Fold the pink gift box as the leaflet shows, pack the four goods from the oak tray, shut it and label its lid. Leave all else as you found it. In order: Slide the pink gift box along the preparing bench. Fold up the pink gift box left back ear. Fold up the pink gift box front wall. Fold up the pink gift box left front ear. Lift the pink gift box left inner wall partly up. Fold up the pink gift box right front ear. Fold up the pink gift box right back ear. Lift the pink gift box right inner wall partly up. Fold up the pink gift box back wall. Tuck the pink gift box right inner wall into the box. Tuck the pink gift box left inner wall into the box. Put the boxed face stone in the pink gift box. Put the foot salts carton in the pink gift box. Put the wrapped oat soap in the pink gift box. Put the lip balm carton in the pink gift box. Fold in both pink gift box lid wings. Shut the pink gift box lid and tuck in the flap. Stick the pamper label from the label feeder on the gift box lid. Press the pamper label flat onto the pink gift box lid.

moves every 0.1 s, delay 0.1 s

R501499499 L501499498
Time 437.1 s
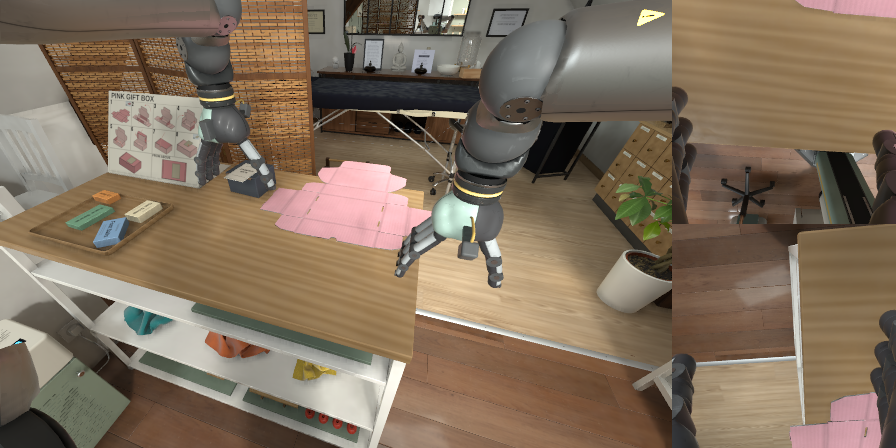C538 R546584324500600499404501529126t500425645i523574647m500574647r477574647e595498267 L450568376500600500595500470126t500576645i523426647m500426647r477426647e420497306 E517538

R501498499 L500497498
R500493499e499495501 L500493499e503495502
R500487498e500488502 L501487499e502488502
R500480498e500481502 L501480498e502482503
R501476498e499479501 L500476498e503479502
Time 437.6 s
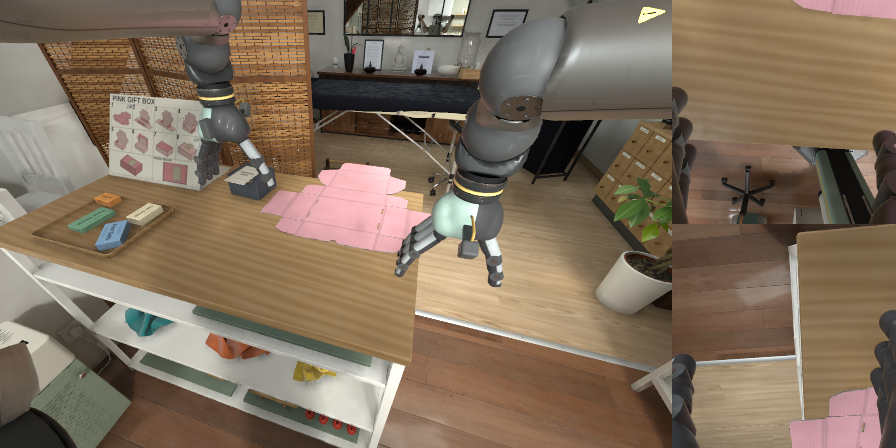C538 R546584324500600499404501529126t500425645i523574647m500574647r477574647e594499267 L450568376500600500595500470126t500576645i523426647m500426647r477426647e420498306 E517538

R501472499e498477499 L500472499e506477501
R501475499e498478500 L501474499e506478501
R501479498e499480501 L502478498e504480502
R500479498e499481502 L501479498e503480502
R500479499e499481502 L501478499e503480502
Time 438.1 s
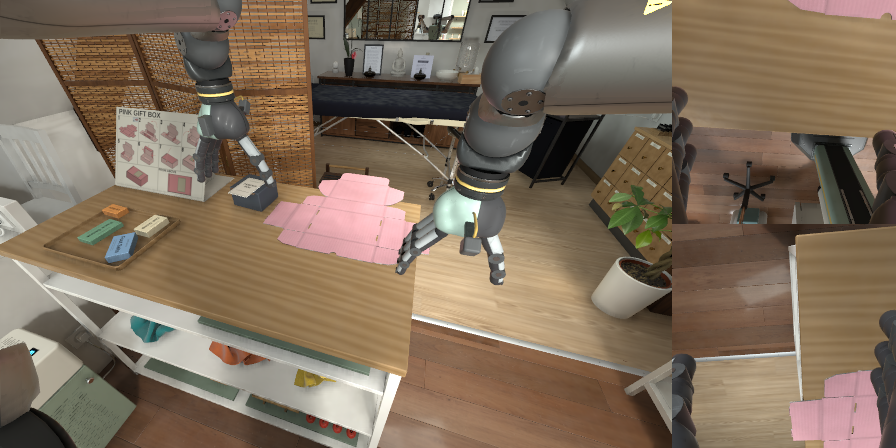C538 R546582324500600499404501529126t500425645i523574647m500574647r477574647e594498266 L450567376500600500595500470126t500576645i523426647m500426647r477426647e421497306 E517538

R500480499e499480502 L500479498e502481503
R501480498e499480502 L500479498e502481503
R501479498e500480502 L501479498e502480502
R500478499e499480502 L501477498e503479502
R500477499e499479501 L501477498e503479502
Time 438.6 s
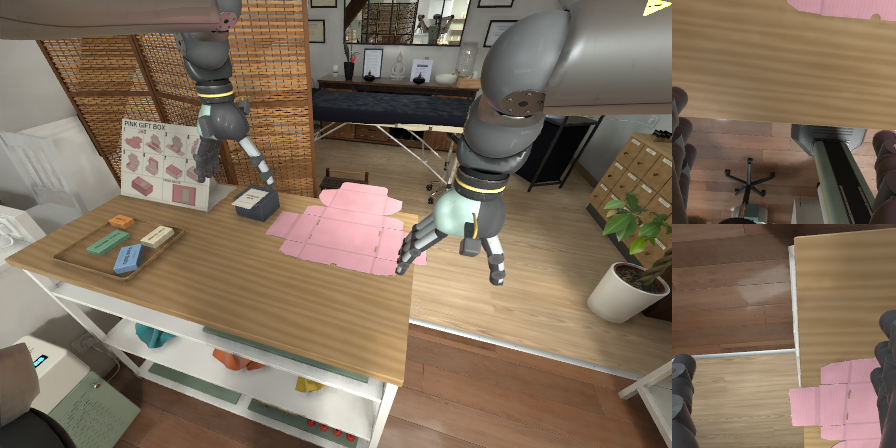C538 R546582324500600499404501529126t500425645i523574647m500574647r477574647e594498266 L450567376500600500595500470126t500576645i523426647m500426647r477426647e421497306 E517538

R501478498e499479501 L501478499e503480502
R501479498e500481502 L500479499e503481503
R501479499e500481502 L500479498e503481502
R500481499e499481502 L501481498e502481502
R500486498e500483504 L501486498e499484503
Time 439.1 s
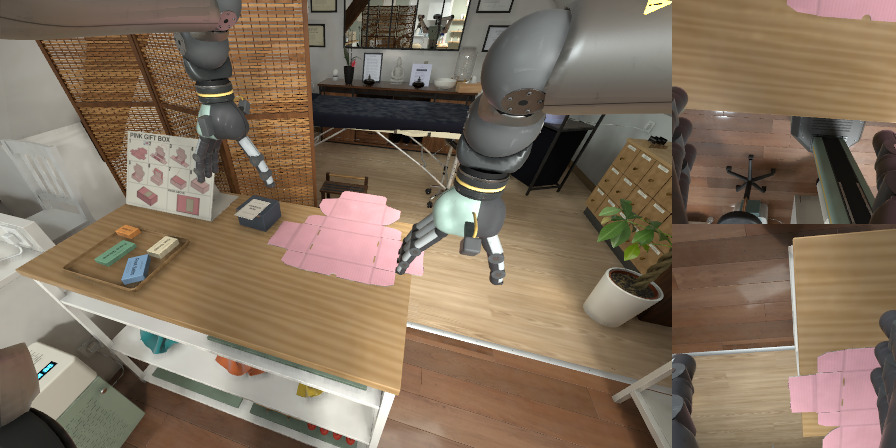C538 R546582324500600499404501529126t500425645i523574647m500574647r477574647e594498266 L450567376500600500595500470126t500576645i523426647m500426647r477426647e421497306 E517538

R501493498e500491503 L501492498e500491504
R501498499
L500499499
hold
hold
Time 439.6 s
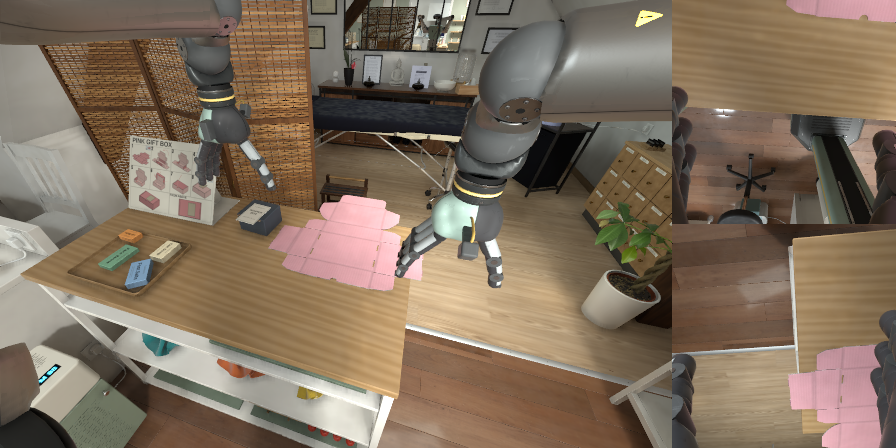C538 R546584324500600499404501529126t500425645i523574647m500574647r477574647e594498267 L450568376500600500595500470126t500576645i523426647m500426647r477426647e420497306 E517538

hold
B500503500
B501511500
B503522500
B505532499
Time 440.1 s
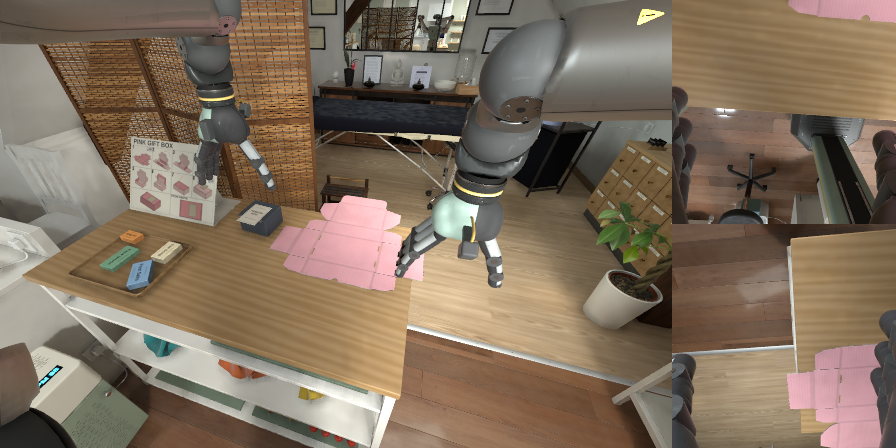C538 R546584325500600499404500529126t500425645i523574647m500574647r477574647e594498267 L449568376500600500595500470126t500576645i523426647m500426647r477426647e419497306 E517538

B506541499
B506549499
B507556499
B507559499
B508561499
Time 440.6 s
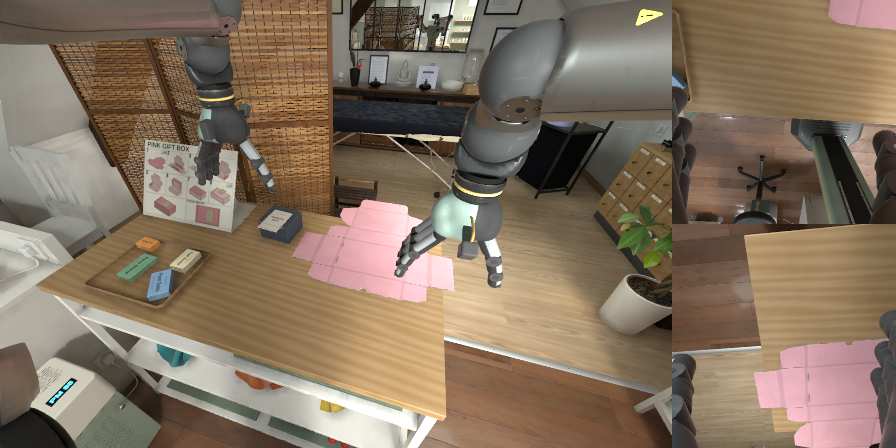C538 R546584324500600499404501529126t500425645i523574647m500574647r477574647e597498265 L450568376500600500595500470126t500576645i523426647m500426647r477426647e423497305 E517538

B508563499
B508562499
B507557499
B507551499
B506545499
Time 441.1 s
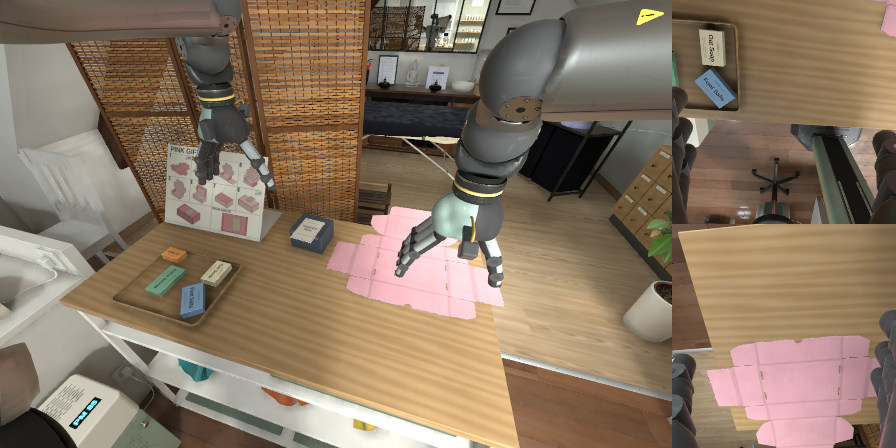C538 R546584324501600498404501529126t500425645i523574647m500574647r477574647e598498265 L450569376501600500595499470126t500576645i523426647m500426647r477426647e424497304 E517538

B504537500
B503527500
B502516500
B501506500
hold
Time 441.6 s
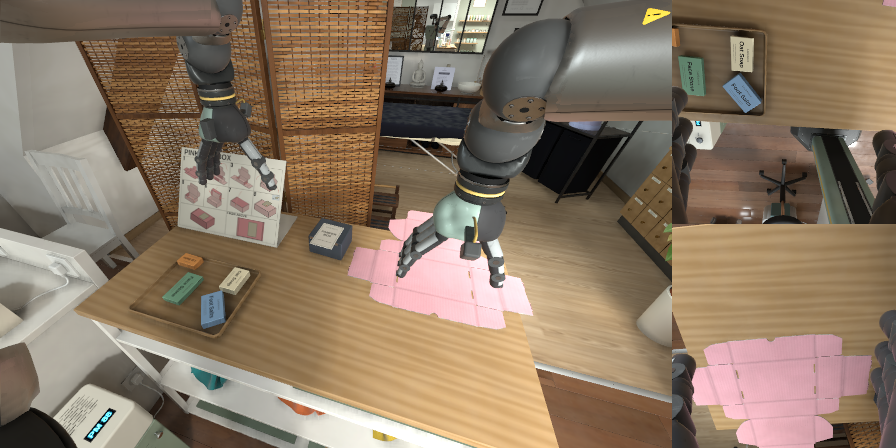C538 R547584324501600499404501529126t500425645i523574647m500574647r477574647e597498265 L450568375501600500595499470126t500576645i523426647m500426647r477426647e422497305 E517538

hold
hold
hold
hold
hold
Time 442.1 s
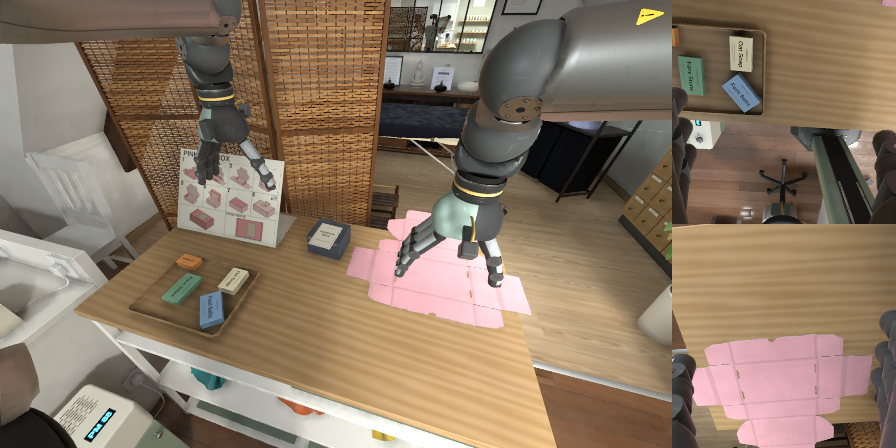C538 R546584324500600499404501529126t500425645i523574647m500574647r477574647e594498267 L449568376500600500595500470126t500576645i523426647m500426647r477426647e420497306 E517538

hold
hold
hold
E497502
E480513
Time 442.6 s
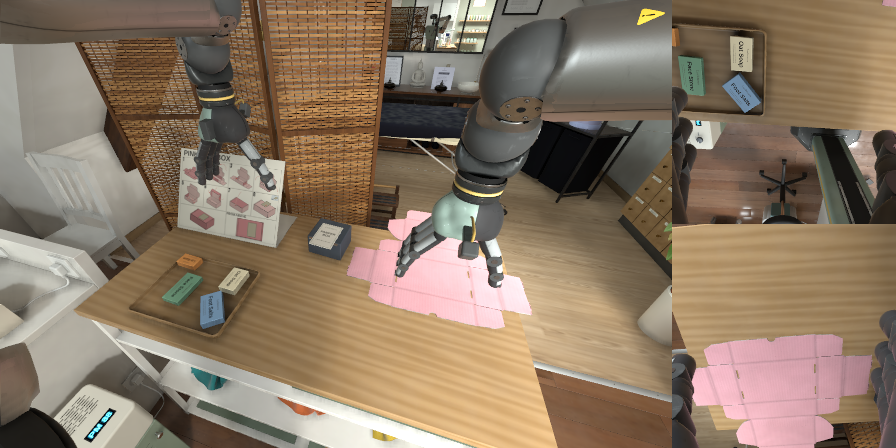C538 R546584324500600499404501529126t500425645i523574647m500574647r477574647e594498267 L450568376500600500595500470126t500576645i523426647m500426647r477426647e420497306 E517538

E455530
E436542
E437541
E458527
hold
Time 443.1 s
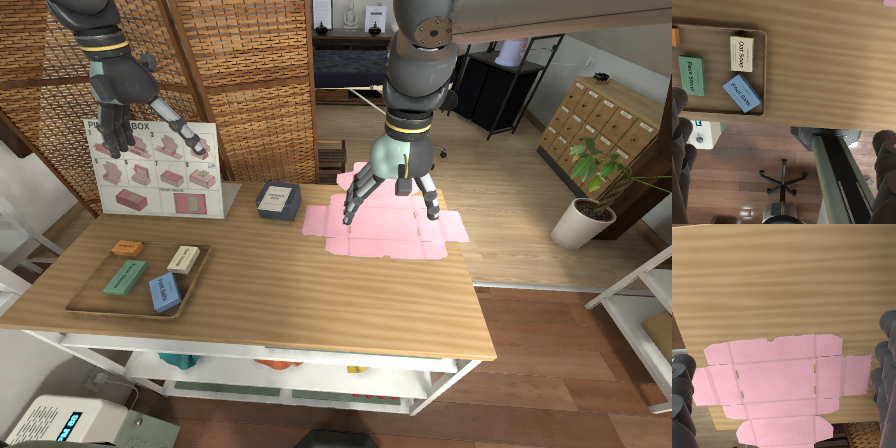C547 R521580334501600499400501505126t500425645i523574647m500574647r477574647e582494290 L415565360500600500600500494126t500576645i523426647m500426647r477426647e403493286 E503547

hold
hold
hold
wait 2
R505510507500499500500 L512517505500487497500t500497500i500503500m500503500r500503500e499508509
R509521516501498500500 L522534512499475493500t500494500i500506500m500506500r500506500e493520517
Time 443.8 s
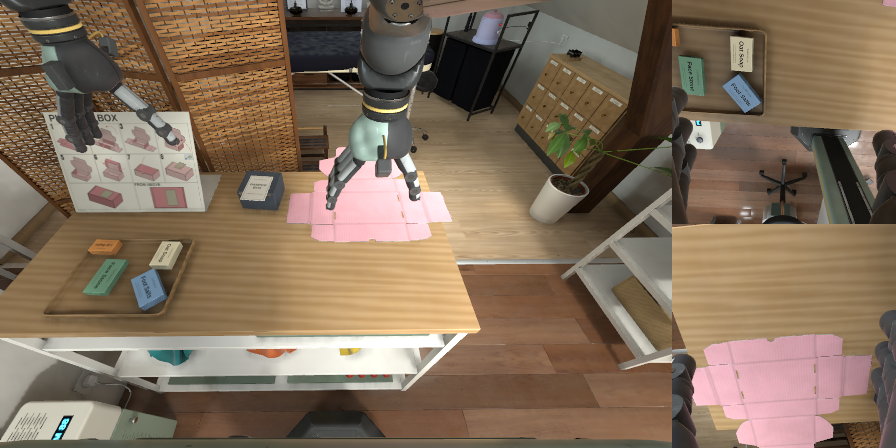C549 R516580336501600499400501500126t500425645i523574647m500574647r477574647e579495295 L410565357501600500600499501126t500576645i523426647m500426647r477426647e400494283 E500549

R511526522501498500500 L527541515497470491500t500491500i500509500m500509500r500509500e489528521
R511526522501498500500 L527540514497468491500t500490500i500510500m500510500r500510500
R512525520501498500500 L527537510496467491500t500490500i500510500m500510500r500510500
R511524518501498500500 L527533507495467490500t500492500i500510500m500510500r500510500
R512524518501498500500 L528531506494466490500t500494500i500511500m500511500r500511500
